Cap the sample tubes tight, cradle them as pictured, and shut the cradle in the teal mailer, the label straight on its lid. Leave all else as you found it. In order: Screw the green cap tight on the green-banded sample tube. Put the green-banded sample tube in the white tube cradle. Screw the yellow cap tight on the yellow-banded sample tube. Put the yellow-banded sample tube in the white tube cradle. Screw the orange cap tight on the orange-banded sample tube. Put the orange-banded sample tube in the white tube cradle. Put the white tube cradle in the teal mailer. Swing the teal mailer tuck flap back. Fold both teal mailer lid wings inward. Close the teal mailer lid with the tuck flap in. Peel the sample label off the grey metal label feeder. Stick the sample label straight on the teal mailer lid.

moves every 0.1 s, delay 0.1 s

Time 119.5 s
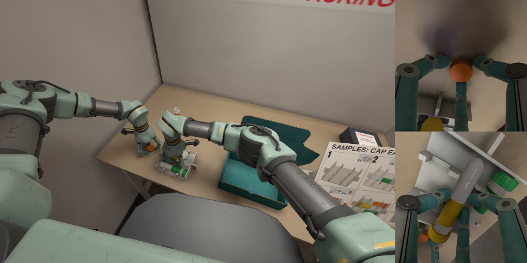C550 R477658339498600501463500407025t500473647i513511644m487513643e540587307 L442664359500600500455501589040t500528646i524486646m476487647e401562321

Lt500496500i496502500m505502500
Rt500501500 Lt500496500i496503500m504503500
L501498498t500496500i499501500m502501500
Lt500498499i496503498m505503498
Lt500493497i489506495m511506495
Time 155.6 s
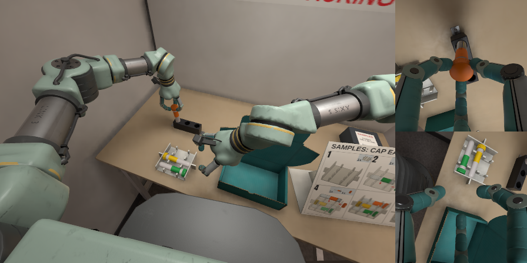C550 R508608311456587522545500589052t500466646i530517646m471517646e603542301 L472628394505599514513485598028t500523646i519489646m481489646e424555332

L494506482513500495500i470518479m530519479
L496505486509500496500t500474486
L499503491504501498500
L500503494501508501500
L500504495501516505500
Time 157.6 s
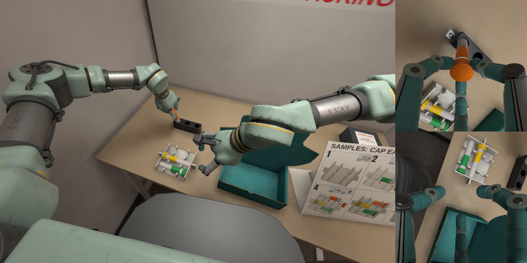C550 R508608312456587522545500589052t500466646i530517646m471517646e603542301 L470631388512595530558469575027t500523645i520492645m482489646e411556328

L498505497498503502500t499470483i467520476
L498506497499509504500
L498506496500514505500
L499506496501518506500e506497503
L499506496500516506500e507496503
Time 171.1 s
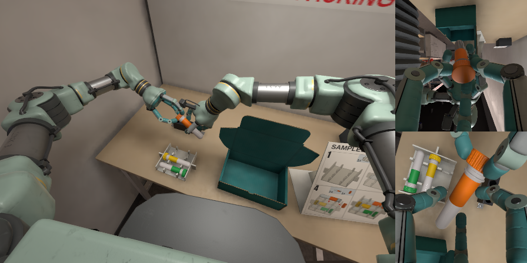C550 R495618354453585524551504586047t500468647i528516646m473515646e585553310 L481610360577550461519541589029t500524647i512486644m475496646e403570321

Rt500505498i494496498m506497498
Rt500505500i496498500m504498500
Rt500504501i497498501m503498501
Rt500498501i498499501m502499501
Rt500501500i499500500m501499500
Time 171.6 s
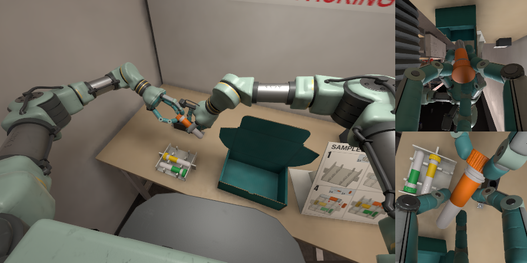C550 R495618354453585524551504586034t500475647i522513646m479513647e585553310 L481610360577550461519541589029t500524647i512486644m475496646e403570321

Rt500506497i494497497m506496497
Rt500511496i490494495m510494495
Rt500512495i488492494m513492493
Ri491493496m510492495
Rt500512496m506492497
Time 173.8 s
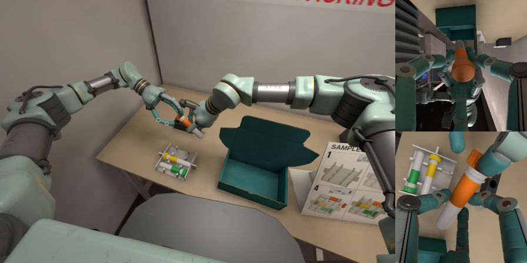C550 R495618354453585524551503586023t500476646i514511644m487511644e585553310 L480609361577550461519541589051t500534646i529483647m471483647e403570321

R500499498499502500500 L465489511498494509500
R500500498496506501500 L462499508497488519500
R498503498491514501500 L462516501496479530500
R496507497486523502500 L462528496496471538500
R493510497481532502500 L462536493497464542500
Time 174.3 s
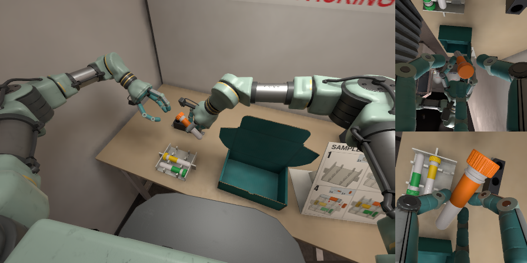C550 R495619354455586523559509580023t500476646i514511644m487511644e584553310 L465610364568567470493546588051t500534646i529483647m471483647e397563318

R492512496478540502500 L462538493499460541500
R491513496476545502500 L464538493502457538500
R491515496475550501500 L464538493506456535500
R490516496475554500500 L466538493509456531500
R489516496476558500500 L472530495510463524500
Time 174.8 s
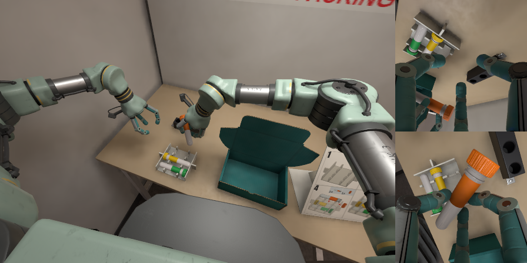C550 R491626353467593517594530516023t500476646i514511644m487511644e573557313 L446630363524597505420517557051t500534646i529483647m471483647e385558309

R489517496477559499500 L481521496509473517500
R489517496479560498500 L490511498506485509500
R489517496481561497500
R489517495483562495500
R489517496485562494500
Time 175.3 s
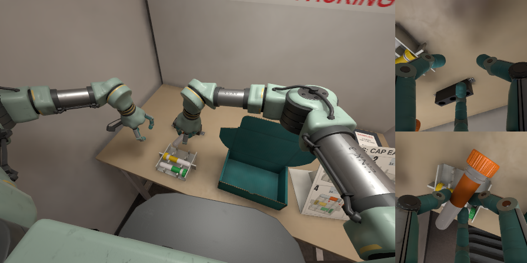C550 R487633352480598510574521436023t500476646i514511644m487511644e562562314 L440636363507598517407500537051t500534646i529483647m471483647e384559308

R489517495487562494500
R489517495489562493500
R489516496491559493500
R490515496493553492500
R493517497496541493500
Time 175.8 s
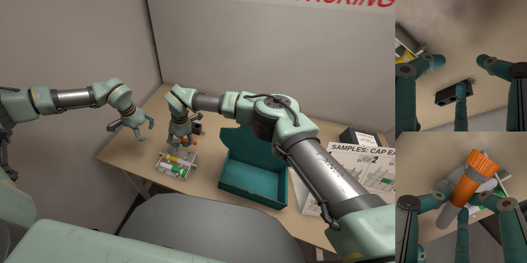C550 R482641350496600502496501400023t500476646i514511644m487511644e546567313 L440636362507598516407500537051t500534646i529483647m471483647e385559308

R496521497498528495500
R499523497499515497500
R501520498500506499500
R501513498
hold
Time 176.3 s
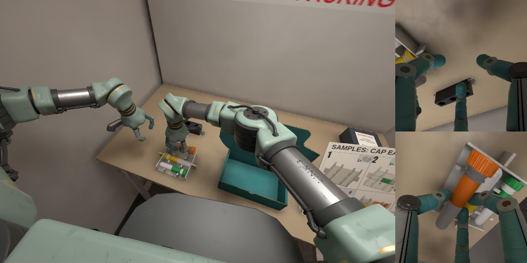C550 R481650350502600499463500407023t500476646i514511644m487511644e536573310 L440636363507598516407500537051t500534646i529483647m471483647e385559308

hold
hold
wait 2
R501503498501500502500
R500508497501500503500
R500511497
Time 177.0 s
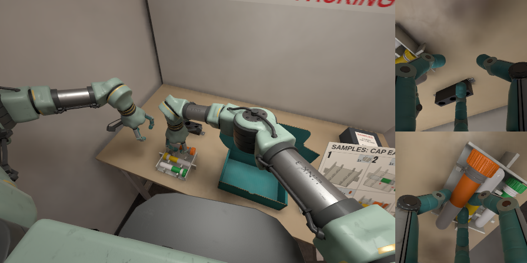C550 R481651350502600499464500407023t500476646i514511644m487511644e536574310 L440636363507598516407500537051t500534646i529483647m471483647e385559308

R500510497
R501510498
R501511498
R501509499
R501506498
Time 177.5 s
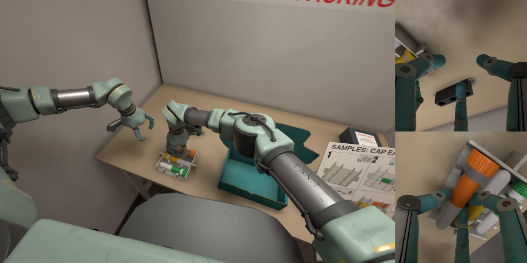C550 R480657350500600500464499407023t500476646i514511644m487511644e536578309 L440636363507598516407500537051t500534646i529483647m471483647e385559308

hold
R501500498
hold
hold
hold
Rt500510496i496494497m504494497
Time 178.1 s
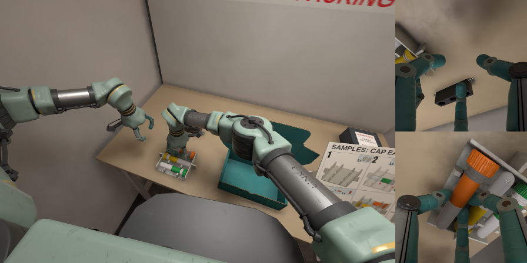C550 R480659350500600500464499407023t500476646i514511644m487511644e535579309 L440636363507598516407500537051t500534646i529483647m471483647e385559308

Rt500505498i501498500m498497500
Rt500499500i508501502m492501502
Rt500497500i510502502m490502502
Ri510502502m490502502
Ri507502502m492502502
R501497498i503501501m493502501
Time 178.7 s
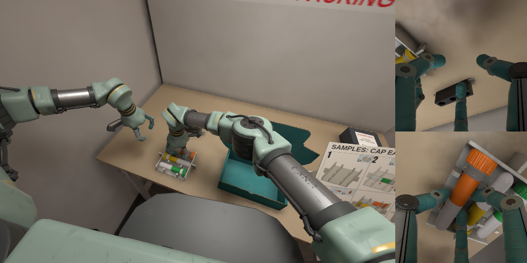C550 R480659350500600500464499407035t500473646i522513646m479513646e535579309 L440636363507598516407500537051t500534646i529483647m471483647e385559308

R501496498m493502501
R501493498i504501502m492502502
R502490499i505501502
R502488499i506501502
R501489498i507501502m493501502
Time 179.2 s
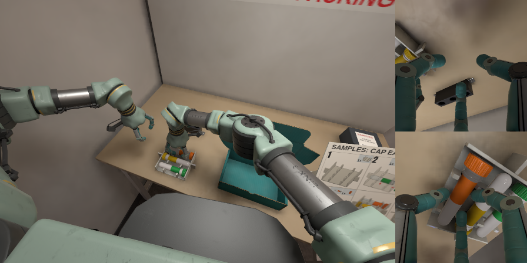C550 R480657350500600500464500407036t500473646i520514646m477514646e536578309 L440636362507598516407500537051t500534646i529483647m471483647e385559308

R501491498i508501502
Ri509501502
hold
Ri510501502m492501502
Ri511501502
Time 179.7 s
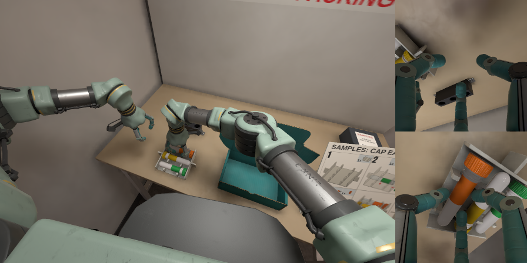C550 R480655350500600500464500407036t500473646i521514646m478514646e536577310 L440636362507598516407500537051t500534646i529483647m471483647e385559308

R501498498
R501499498i512501502m491501502
R501501498
R501504498m490501502
R501508498i512501502m489501502
R501509498i513501502
R501508498m488501502
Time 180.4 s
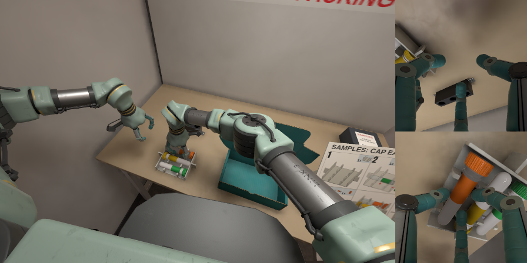C550 R480657350500600500464499407036t500473646i521513646m478514646e536578309 L440636362507598516407500537051t500534646i529483647m471483647e385559308

R501505498i514501502
Rm487501502
Ri514502502
Rm486502502
Ri515502502
Rm485502503
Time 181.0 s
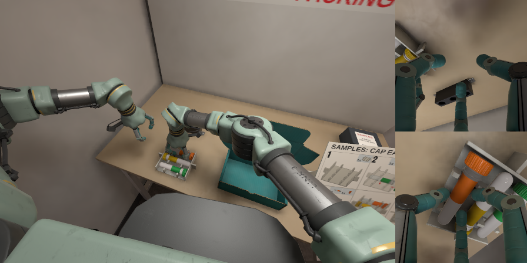C550 R480659350499600500464499407036t500473646i522513645m479513645e535579309 L440636363507598516407500537051t500534646i529483647m471483647e385559309

Rt500491501i524508502m476507502
Rt500490500i527510501m472509501
Ri529511501m469510501
Ri532511502m467510502
Ri534510502m465509502
Rt500499500i536510502m464509502
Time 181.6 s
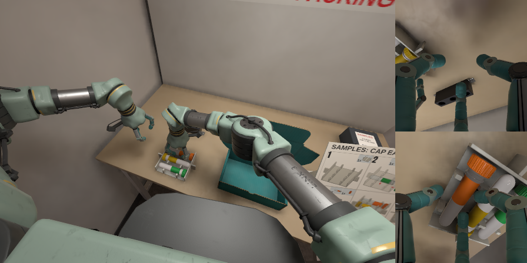C550 R480659350499600500464499407046t500463646i522517644m478517644e535579309 L440636363507598516407500537051t500534646i529483647m471483647e385559308

Ri538510501m462510501
Ri540511501m460510501
R501498498i542511501m458510501
R501497498i544511501m456511501
R501493498i546511500m454511500
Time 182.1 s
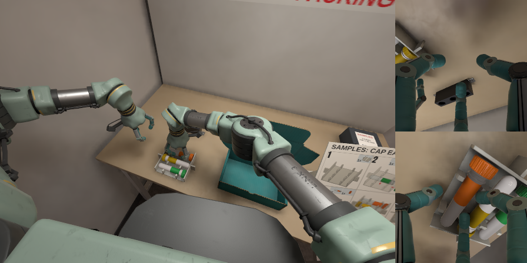C550 R480659350500600500464499407049t500462646i522520644m478520644e535579309 L440636363507598516407500537051t500534646i529483647m471483647e385559308

R501488498i548511500m452511500
R501483498i550510499m450510499
R501480498i552510498m448509498
R501479498i554509497m446509497
R501480499i555508497m445508497
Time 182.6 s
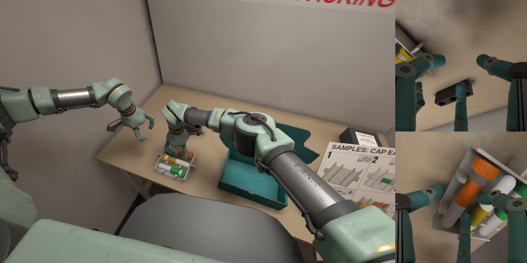C550 R480655349500600500464500407051t500462646i522522644m478522644e536577310 L440636362507598516407500537051t500534646i529483647m471483647e385559308

R501483498
R501487499i556507497m444507497
R501491498i556506496m443506496
Ri557505496m443505496
Ri557504496m442504496
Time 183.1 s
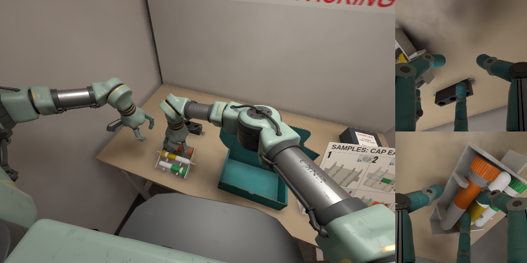C550 R480649350500600500464500407050t500462646i522521644m478521644e538573311 L440636362507598516407500537051t500534646i529483647m471483647e385559308

Ri558504496m442504496
Ri558503496m441503496
Ri559504495m441504495
Ri560503495m440503495
Ri560503495m440503495
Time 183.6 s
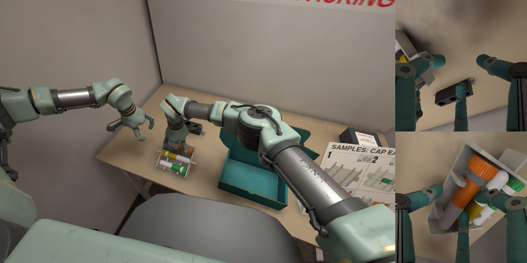C550 R480649350500600500464500407047t500462646i522518644m478518644e538573311 L440636362507598516407500537051t500534646i529483647m471483647e385559308

R502499499i561503494m439503494
R502501501i561503494m438503494
R503505504i562503494m438503494
R504508506t500501500i562503494m438503494
R505511508
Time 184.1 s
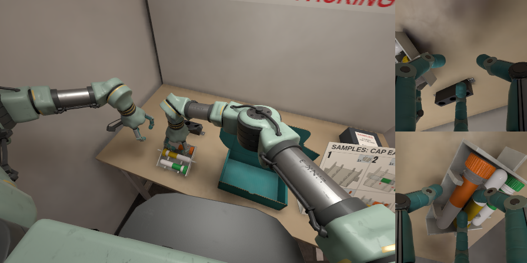C550 R481650351499600500464499407045t500462646i522514644m478515644e537574311 L440636363507598516407500537051t500534646i529483647m471483647e385559308

R505512508i562503494m438503494
R504511507
R504510505
R503509504
R503507503
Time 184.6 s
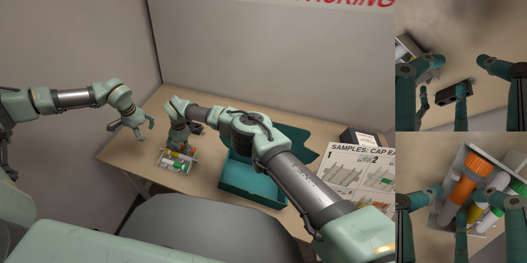C550 R482656354500600499464499407044t500462646i522513644m478513644e533577309 L440636362507598516407500537051t500534646i529483647m471483647e385559308

R503506502i563503494
Rm438504494
R502501499
Rm438504494
hold
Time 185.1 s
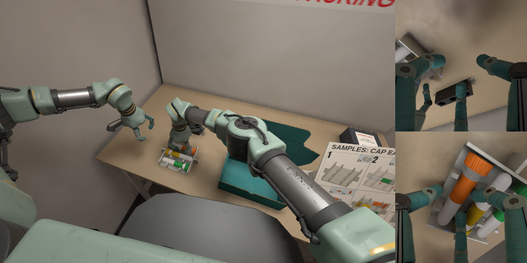C550 R483658356500600499464499407043t500462646i522513644m477513644e531579308 L440636362507598516407500537051t500534646i529483647m471483647e385559308

R501498498
hold
hold
hold
hold
hold
Rm438505494
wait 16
Rm438506494
hold
hold
hold
hold
hold
hold
hold
hold
Rm439506495
hold
hold
hold
hold
hold
hold
Rm439507495
hold
hold
Ri554502498m447504499
Rt500509500i514500505m487500505
Rt500512500i504501503m496501503
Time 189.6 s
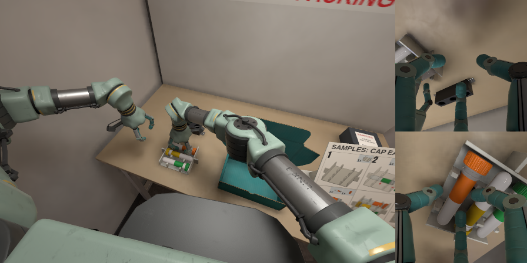C550 R483659356500600499464499407042t500463646i522511644m479511644e531579308 L440636362507598516407500537051t500534646i529483647m471483647e385559308

Rt500512500i500502503m499501503
Rt500505500i498501501m501500501
Rt500502500i500501501m499501501
Rt500503499i496498499m504498499
Rt500507498i492495497m509496497
